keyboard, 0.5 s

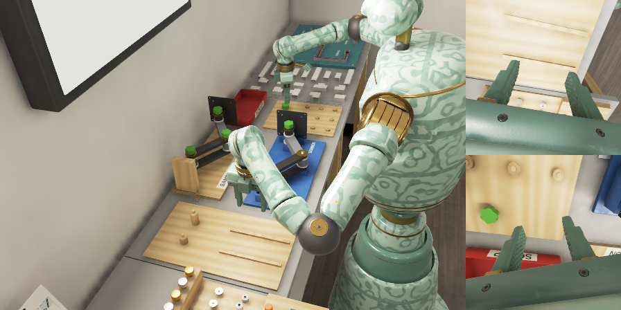R 140 898 1593, 1 100 -1, -1 -1 -100, 48. L -19 850 924, 0 100 1, 92 0 -39, 60. Base. Camera 1018, -5 59 81, 100 8 0

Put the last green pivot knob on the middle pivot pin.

R> d4 f43 w73 q17
